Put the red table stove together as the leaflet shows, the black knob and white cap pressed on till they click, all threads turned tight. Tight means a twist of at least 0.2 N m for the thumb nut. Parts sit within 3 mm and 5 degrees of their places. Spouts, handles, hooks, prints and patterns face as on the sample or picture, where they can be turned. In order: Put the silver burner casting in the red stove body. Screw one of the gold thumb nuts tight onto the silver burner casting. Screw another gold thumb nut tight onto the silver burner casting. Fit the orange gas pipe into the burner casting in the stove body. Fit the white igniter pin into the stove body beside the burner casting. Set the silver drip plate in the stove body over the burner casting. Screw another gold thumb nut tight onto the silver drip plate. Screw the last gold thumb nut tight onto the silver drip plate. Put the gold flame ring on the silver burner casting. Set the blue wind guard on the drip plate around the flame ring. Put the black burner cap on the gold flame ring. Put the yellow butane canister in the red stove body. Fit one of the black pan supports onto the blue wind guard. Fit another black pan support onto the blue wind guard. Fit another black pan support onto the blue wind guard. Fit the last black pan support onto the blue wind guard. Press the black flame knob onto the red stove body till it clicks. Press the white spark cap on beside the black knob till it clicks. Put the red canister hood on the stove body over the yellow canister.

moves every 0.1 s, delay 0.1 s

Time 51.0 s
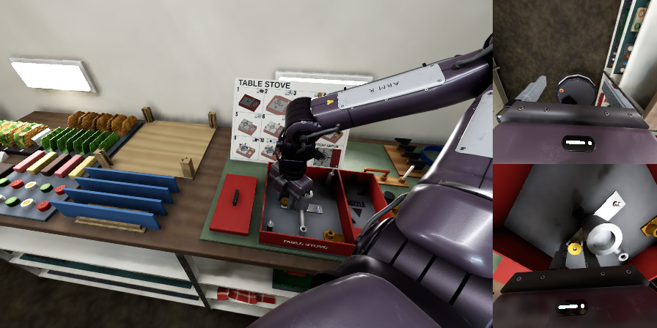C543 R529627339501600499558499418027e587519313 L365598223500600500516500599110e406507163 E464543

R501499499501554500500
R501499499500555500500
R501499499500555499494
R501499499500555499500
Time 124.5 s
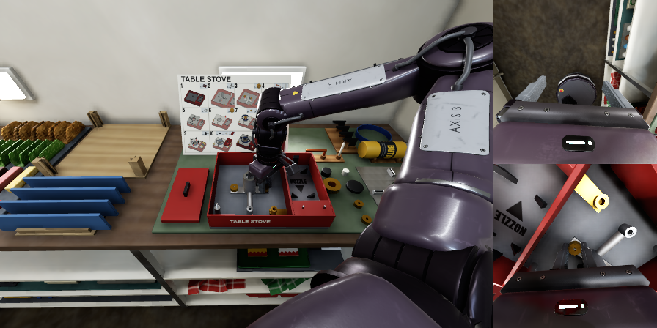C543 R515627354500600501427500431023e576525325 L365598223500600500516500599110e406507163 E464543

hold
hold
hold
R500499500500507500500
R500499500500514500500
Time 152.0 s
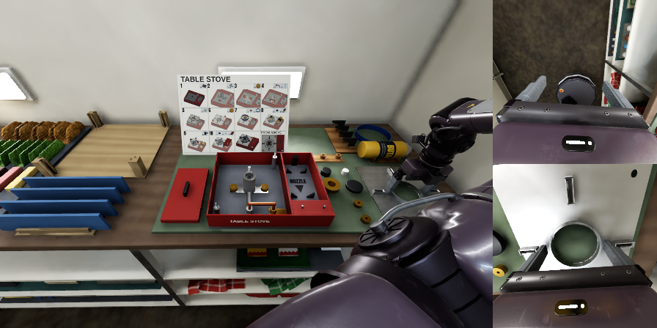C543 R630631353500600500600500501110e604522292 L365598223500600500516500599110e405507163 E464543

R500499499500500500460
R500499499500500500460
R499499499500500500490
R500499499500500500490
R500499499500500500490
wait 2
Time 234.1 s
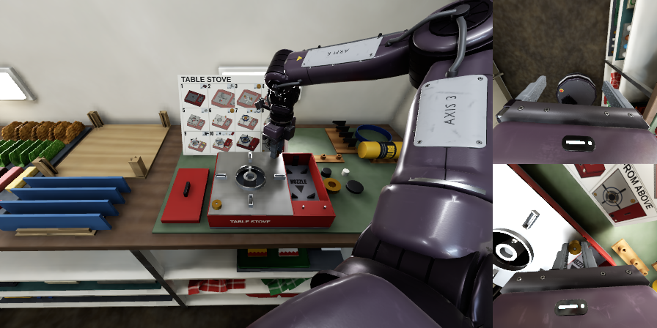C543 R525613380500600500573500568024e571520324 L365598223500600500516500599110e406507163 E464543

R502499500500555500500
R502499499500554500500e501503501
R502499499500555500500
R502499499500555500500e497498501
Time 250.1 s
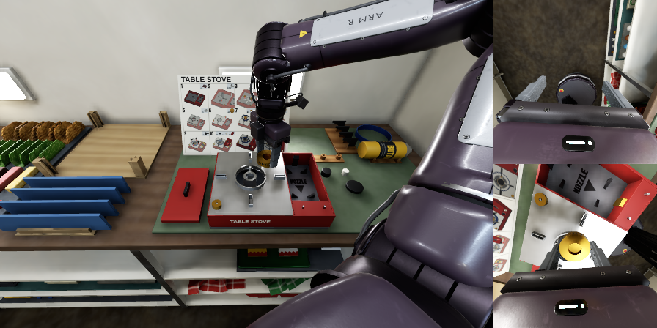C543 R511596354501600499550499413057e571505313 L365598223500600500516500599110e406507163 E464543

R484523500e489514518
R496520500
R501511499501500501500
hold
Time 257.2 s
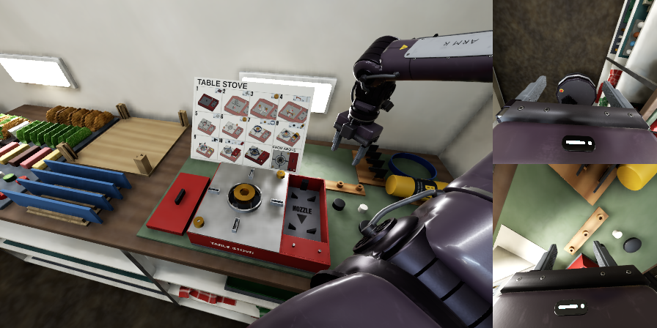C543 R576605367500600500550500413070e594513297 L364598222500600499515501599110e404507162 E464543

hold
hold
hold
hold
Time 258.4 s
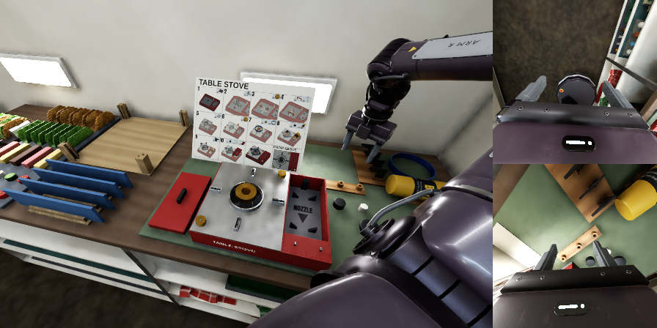C543 R590606371500600499569499428064e593512299 L365598223500600500516500599110e405507163 E464543

R553504512501472500470
R553504512500471500500
R552504512500471500500
R550505511501472500500
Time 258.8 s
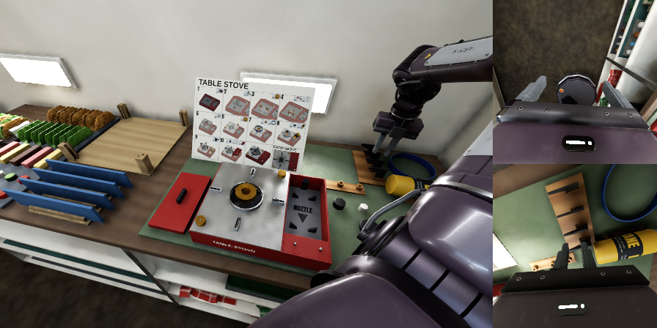C543 R613608377499600499593500464020e590514306 L365598223500600500516500599110e405507163 E464543

R543513509501476499500
R533521507501482499500
R519523504501489500500
R508521501
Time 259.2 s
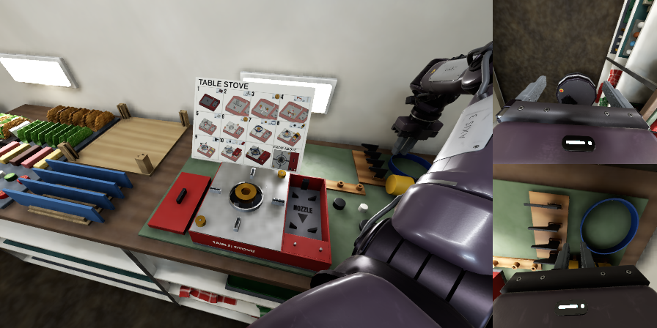C543 R632614381500600499600500499020e588524315 L365598223500600500516500599110e405507163 E464543

R501512499
hold
hold
hold
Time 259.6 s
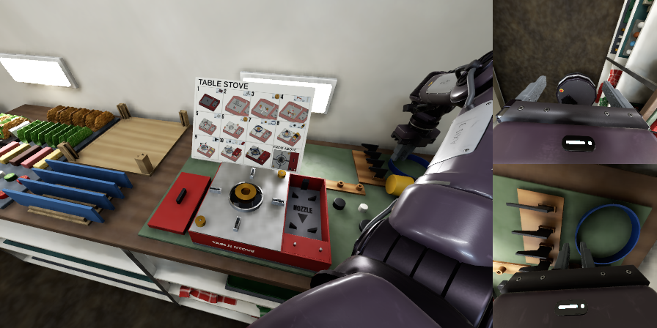C543 R634620382500600500600500503020e589528316 L365598223500600500516500599110e405507163 E464543

R500506498
R501514497
R501519497500499500500
R501519498
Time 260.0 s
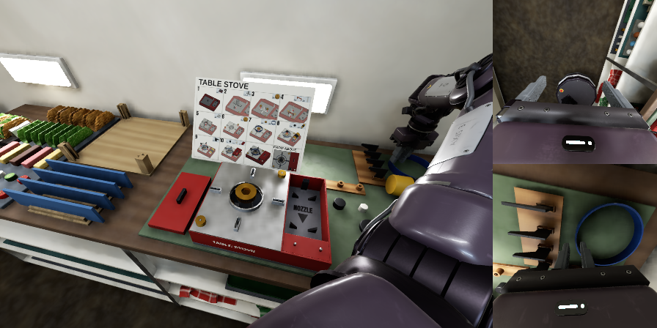C543 R634623381500600500600500503020e590529316 L365598223500600500516500599110e405507163 E464543

R501516498
R500511498
R499506498
hold
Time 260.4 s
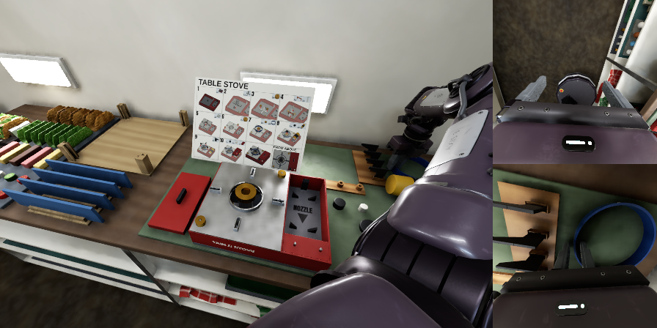C543 R635631381500600500600500504020e591533317 L365598223500600499516501599110e405507163 E464543

hold
R500498499
hold
R500499499500500500480
hold
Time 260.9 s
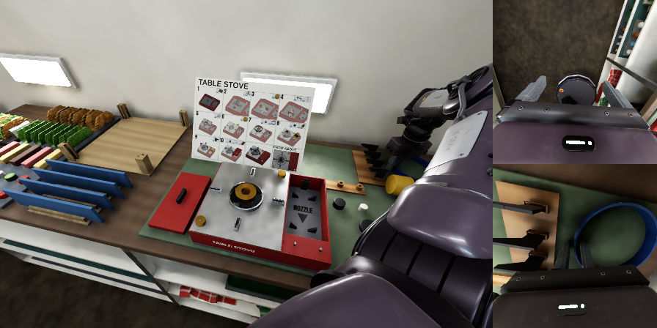C543 R635631381500600500600500504020e591534317 L365598223500600500516500599110e405507163 E464543

hold
hold
hold
hold
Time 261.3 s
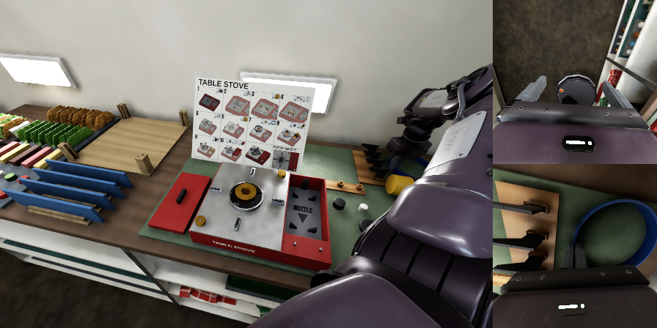C543 R635631381500600500600500504001e591534317 L365598223500600500516500599110e405507163 E464543

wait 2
R500488499
R499476498
R495465497
R488460495
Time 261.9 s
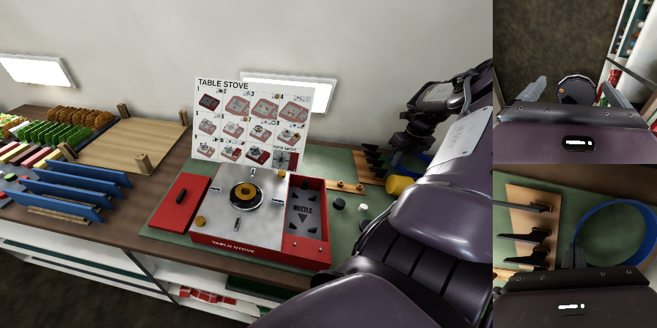C543 R634625381500600500600500504001e591531316 L365598223500600499516501599110e405507163 E464543

R474464491
R461473487
R453484484
R449491483
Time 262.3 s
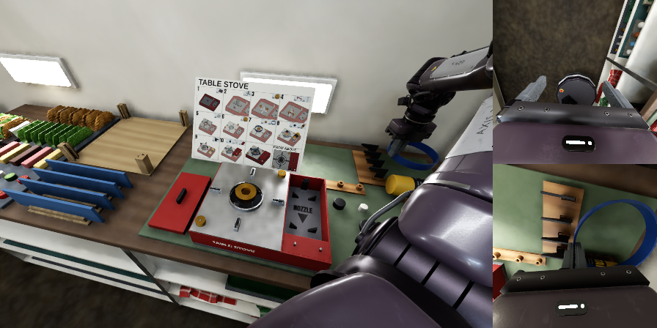C543 R621611377500600500600500504001e588516309 L365598223500600500516500599110e405507163 E464543

R447494483
R446494483
R446495483500501500500
R446494483
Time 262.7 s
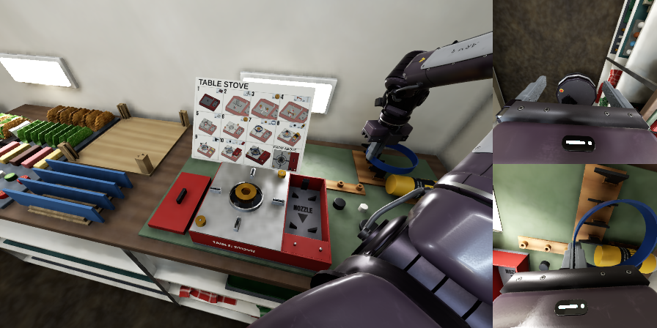C543 R601609371500600500600500504001e587507300 L365598223500600499516501599110e405507163 E464543

R446494483e503496490
R447495483e507502494
R447495483e504502498
R447495483
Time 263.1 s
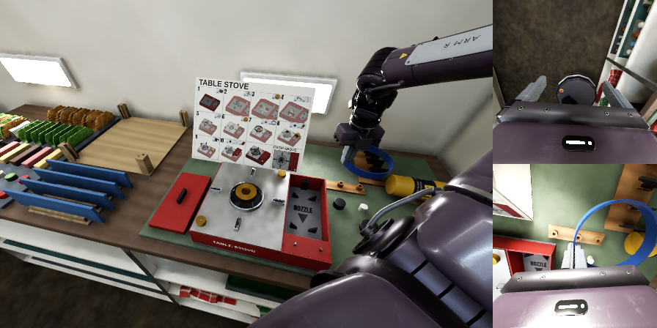C543 R574607363500600500600500503001e589505295 L365598223500600500516500599110e405507163 E464543

R447494483
R447494483
R447495483
R447495483
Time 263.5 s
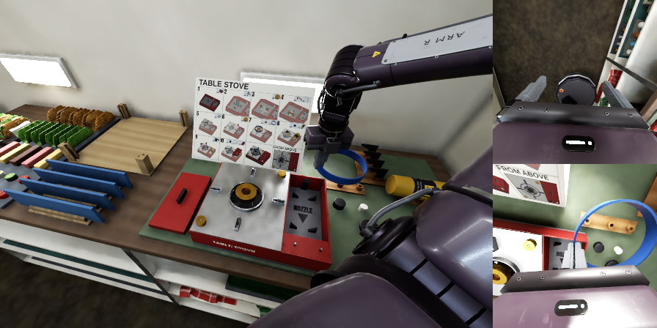C543 R550605356500600500600499503001e588504296 L365598223500600500516500599110e405507163 E464543

R447495483
R447495483e485504522
R447495483e480503523
R448495484e475501522
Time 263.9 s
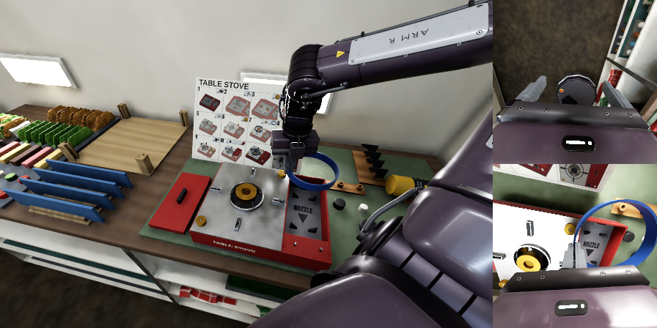C543 R527603349500600500600500503001e583505303 L365598223500600500516500599110e406507163 E464543

R447494484e471501523
R447494484e469505525
R448495484e467508526
R448496484e463509525
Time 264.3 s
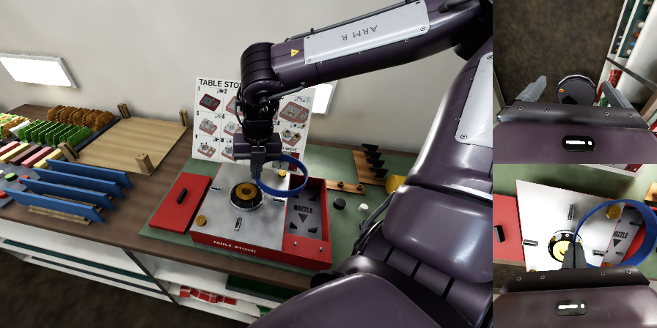C543 R503601342501600500600499503001e571505313 L365598223500600500516500599110e406507163 E464543

R452499485e462509522
R459505487e464509517
R475513491e474509513
R490517496e487511511
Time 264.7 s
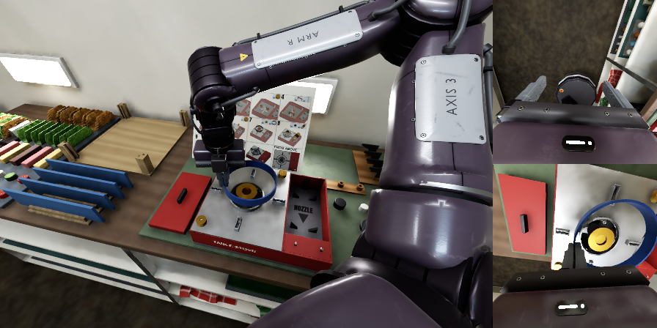C543 R484602336501600500600499503001e556509322 L365598223500600500516500599110e406507163 E464543

R499512499e495509507
hold
hold
R501499499500500500500
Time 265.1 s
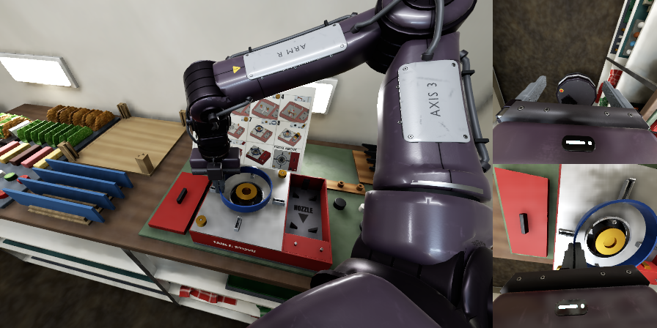C543 R482607335500600500600500503001e553512325 L365598223500600500516500599110e406507163 E464543

hold
R501501499
R502503498
R503504497500500499500
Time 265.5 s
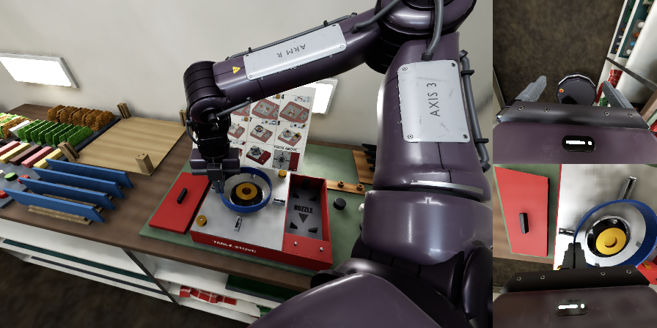C543 R482607335500600500600500503001e553512325 L365598223500600500516500599110e406507163 E464543

R503504497
R502505498
R502505499
R502505499
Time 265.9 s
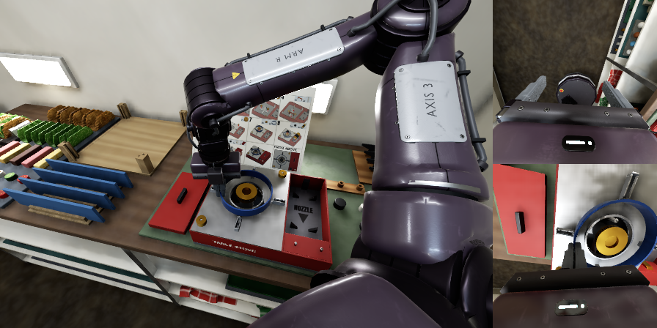C543 R483610334501600500600499503001e552513326 L365598223500600500516500599110e406507163 E464543

R501505500
R501505500
R501505500
R501504499
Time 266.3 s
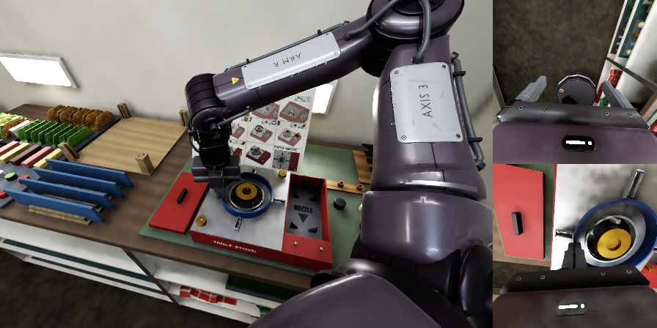C543 R483612334501600500600499503001e552514327 L365598223500600500516500599110e406507163 E464543

R501502499
hold
hold
R502501500500500500513
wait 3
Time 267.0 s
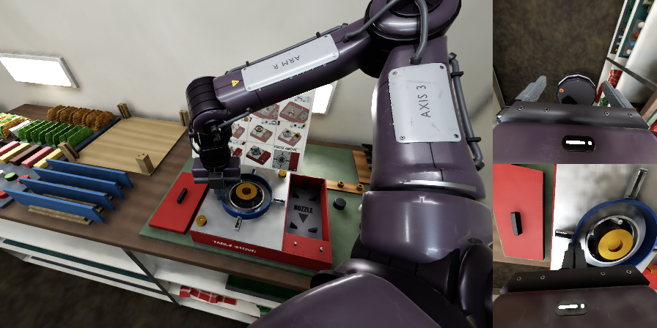C543 R482613334501600500600499503001e551514327 L365598223500600500516500599110e406507163 E464543

hold
hold
R501493499
R501484499
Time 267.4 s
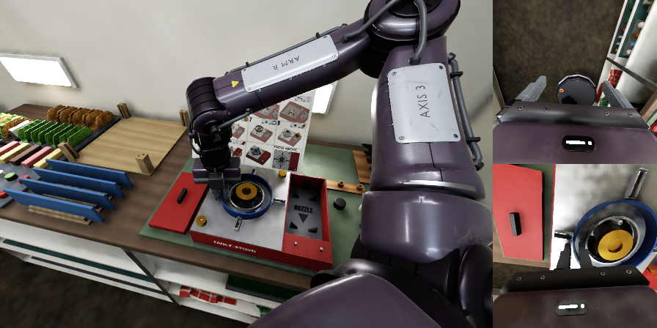C543 R483613334501600500600499503014e551514327 L365598223500600500516500599110e406507163 E464543

R502476500
R505471501
R515474503
R529485505e529503495
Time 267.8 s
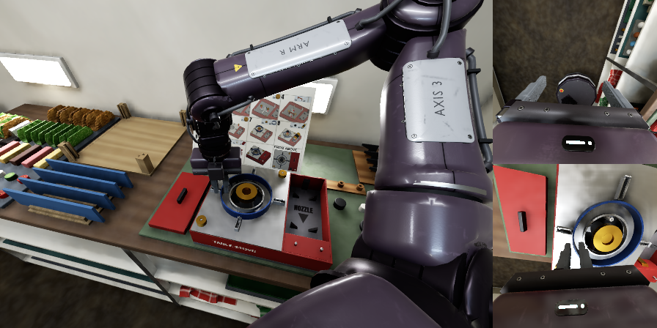C543 R483604334501600500600499503014e554511324 L365598223500600500516500599110e406507163 E464543

R543496508500500501540e539510495
R551504510500500500540e543506488
R554507509500500500540e541501480
R555508506500500500540e540500475
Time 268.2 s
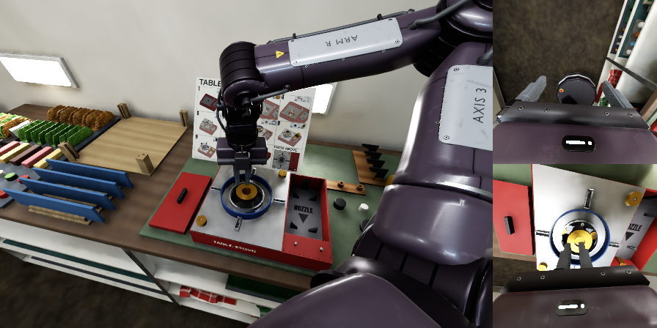C543 R500601337500600500600500503014e571513320 L365598223500600500516500599110e406507163 E464543

R555508501500500500540e538500471
R556508497500500500539e537501467
R555508494e533501465
R553507490e528499462
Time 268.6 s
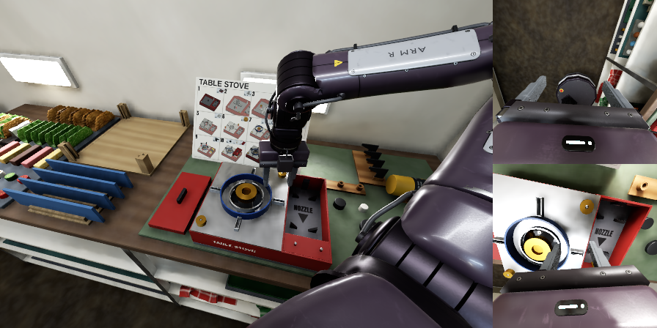C543 R524605339499600500600501503054e589514307 L365598223500600500516500599110e406507163 E464543

R553507486e525498457
R553508484e521497453
R553508483e516498452
R554508482e514501452
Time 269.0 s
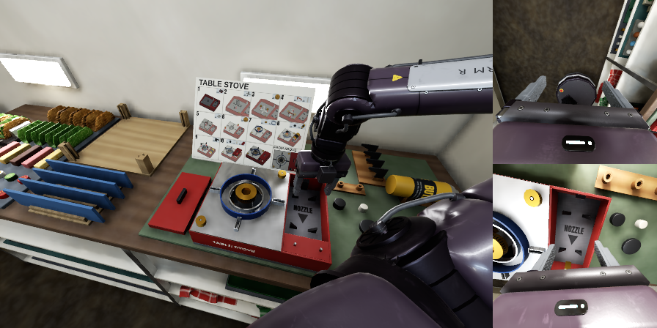C543 R546609333499600500600501503075e601514288 L365598223500600500516500599110e405507163 E464543

R553508482e512505455
R553508482e511510457
R552509483500500499500e509513461
R549510484e506512466
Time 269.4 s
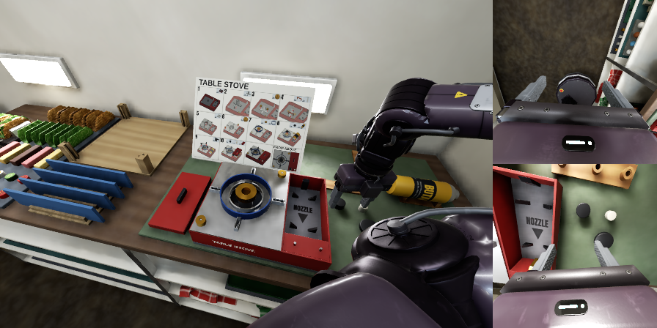C543 R570612326499600500600501503075e607516266 L365598223500600500516500599110e405507163 E464543

R539512486e502507477
R522516492e501503492
R510515497e501502501
R503508499
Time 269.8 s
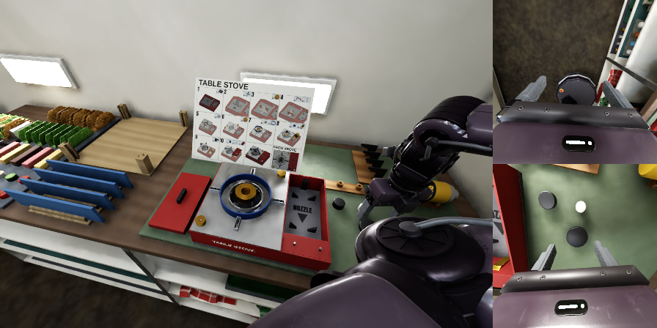C543 R586618321499600500600501503075e608520256 L365598223500600500516500599110e405507164 E464543

hold
hold
hold
R501506499
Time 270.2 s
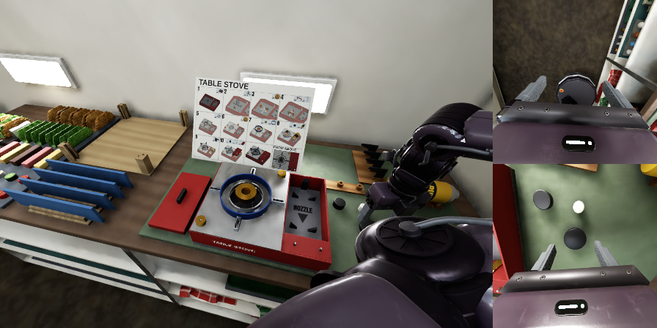C543 R586620321500600500600500503075e608520256 L365598223500600500516500599110e405507163 E464543

R501513499
R500518500
R500520499
R500517499
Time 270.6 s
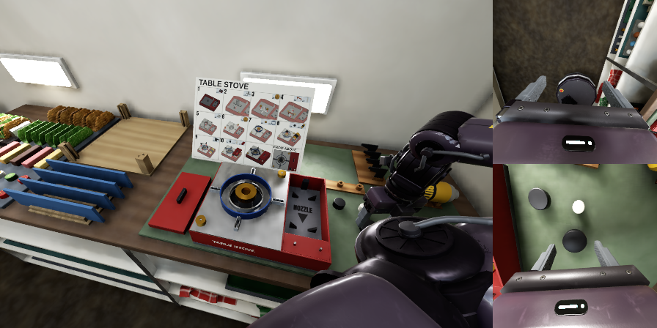C543 R586625321500600500600500503075e609522259 L365598223500600500516500599110e405507164 E464543

R501511499
R501505499
hold
R500500499
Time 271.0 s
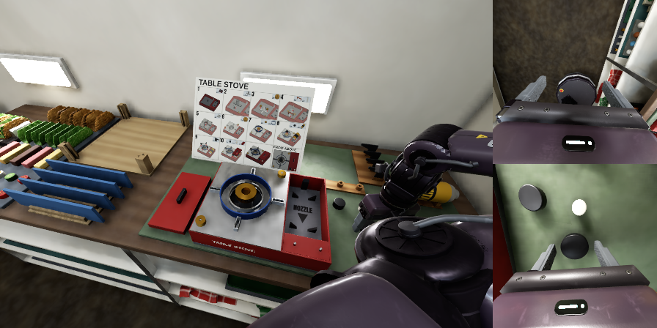C543 R587631320500600500600500503075e610523261 L365598223500600500516500599110e405507163 E464543

hold
R500500500500500500460
R500499500500500500460
R500499499500500500460
hold
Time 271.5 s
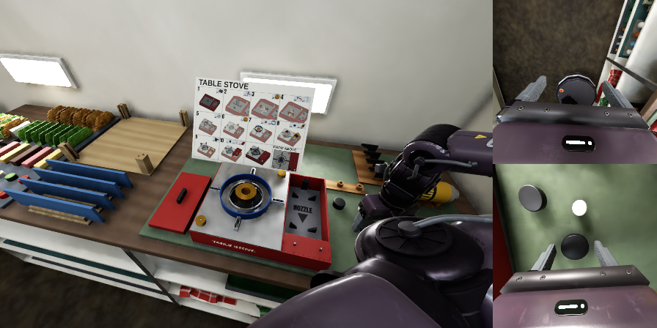C543 R586631321500600500600500503075e610523262 L365598223500600500516500599110e405507163 E464543

R501500499500500500460
R501500499500500500460
R500500499500500500490
R500500499500500500490
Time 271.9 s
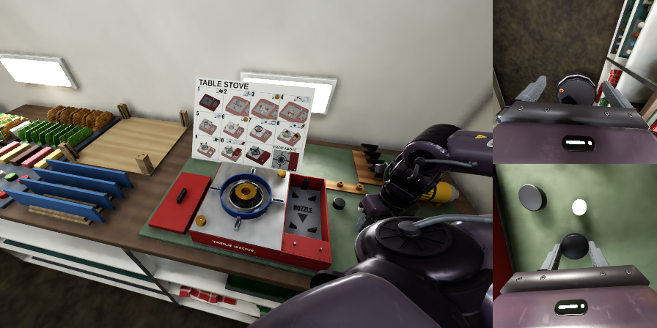C543 R586631320500600500600500503052e610523262 L365598223500600500516500599110e405507163 E464543

R500500499500499500490
hold
hold
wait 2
R501490500
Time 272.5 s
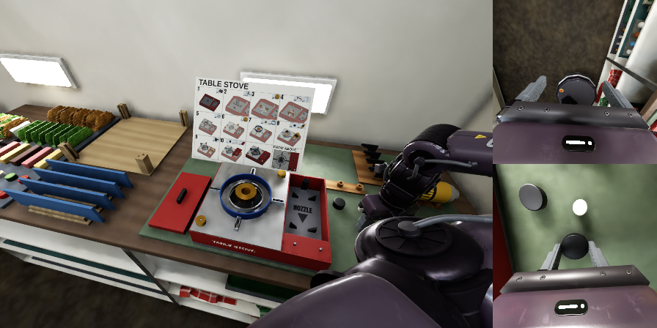C543 R586631320500600500600500504052e610523262 L365598223500600500516500599110e405507163 E464543

R500480500
R498473501e498497489
R494470503e498497493
R483473511
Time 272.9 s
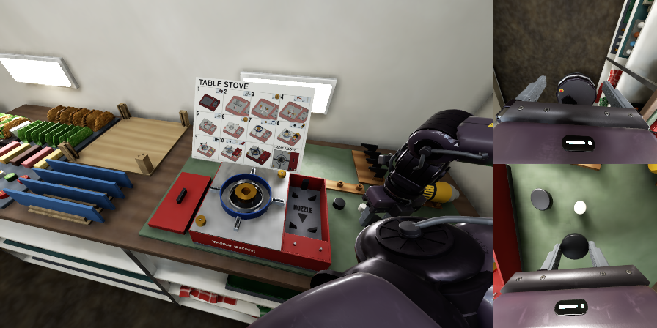C543 R586622321500600500600500504052e609521258 L365598223500600500516500599110e405507163 E464543

R470479518
R461483524
R457486526500501501500e495496544
R453487523e487488544
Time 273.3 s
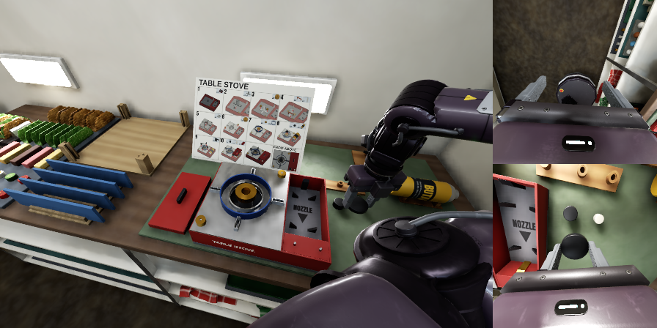C543 R571613330500600500600500504052e610522268 L365598223500600500516500599110e405507164 E464543

R451487518e484488542
R450485512e480486538
R448485507e479487536
R447486502e479493536
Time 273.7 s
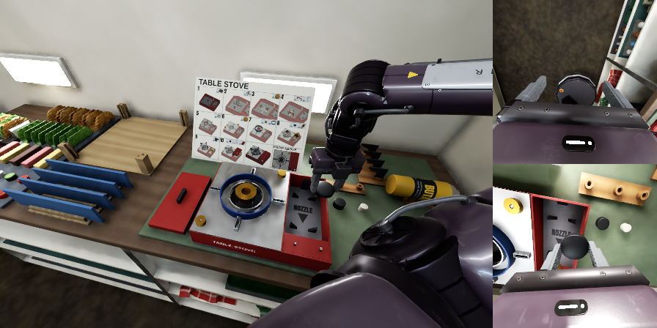C543 R550607337500600500600500503052e603516286 L365598223500600499516500599110e405507163 E464543

R447486500e474490533
R448486499e468485529
R447485498
R447485498
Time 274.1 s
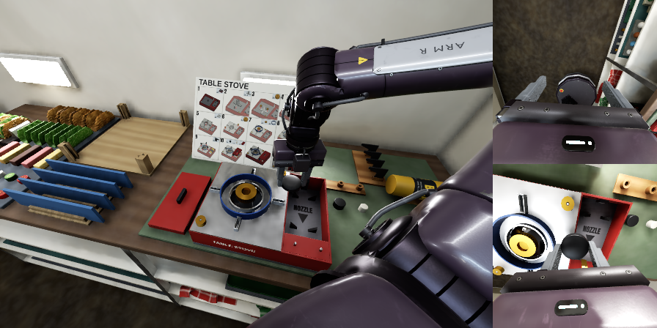C543 R526601337500600500600500503052e591511300 L365598223500600499516500599110e406507163 E464543

R448487498
R453492498e461491520
R461499499e469502523
R476509500e481510522
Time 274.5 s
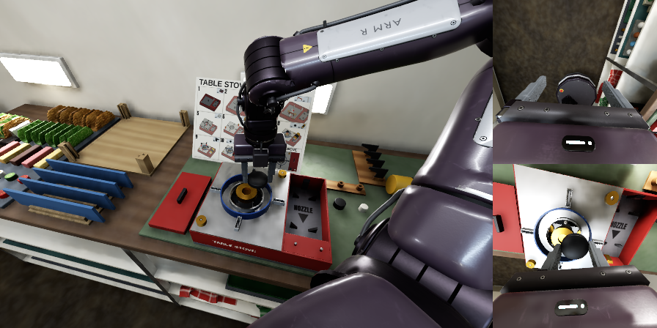C543 R505597336500600500600500503052e574504310 L365598223500600500516500599110e406507163 E464543

R491515500e489510516
R499510500e495506508
hold
hold
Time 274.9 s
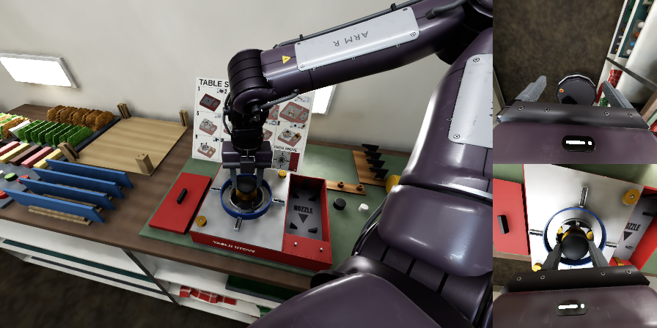C543 R500602336499600500600501503052e569507316 L365598223500600500516500599110e406507163 E464543

hold
R501500500
hold
R501501499
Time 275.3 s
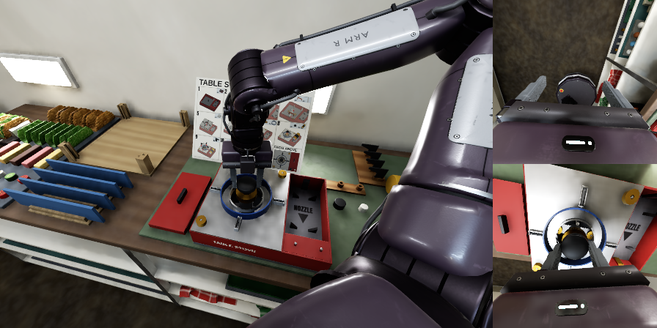C543 R500602336499600500600501503052e569507316 L365598223500600500516500599110e406507163 E464543

R501503499500500499500
R501504499
R501504499
R501505499
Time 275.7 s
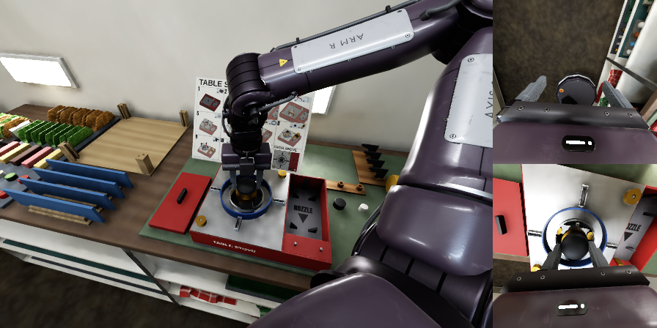C543 R500604336501600500600499503052e568507317 L365598223500600500516500599110e406507163 E464543

R501505499
R501505499
R501505499
R501505499
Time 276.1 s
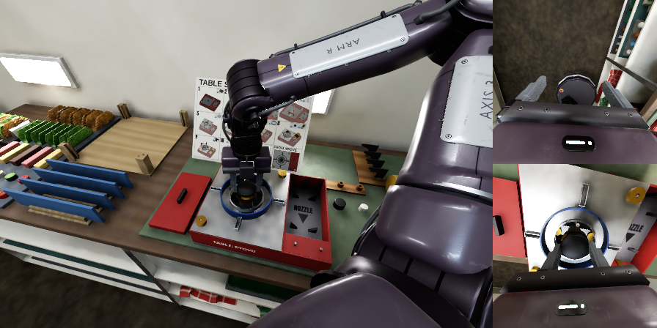C543 R500606336500600500600500503052e568508318 L365598223500600500516500599110e406507163 E464543

R501504499
hold
R501501500
hold
hold
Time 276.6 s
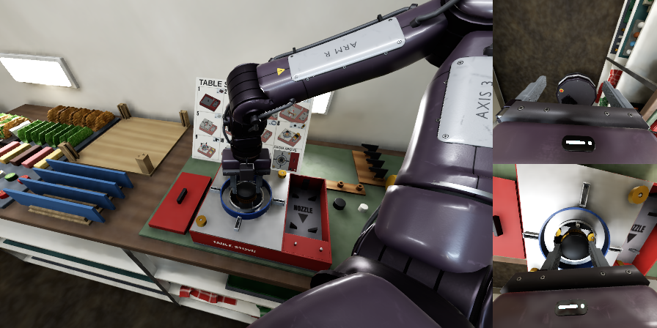C543 R500608336500600500600500503052e567509318 L365598223500600500516500599110e406507163 E464543

R501500500
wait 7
R501500500500500500516
hold
hold
hold
hold
R501499499
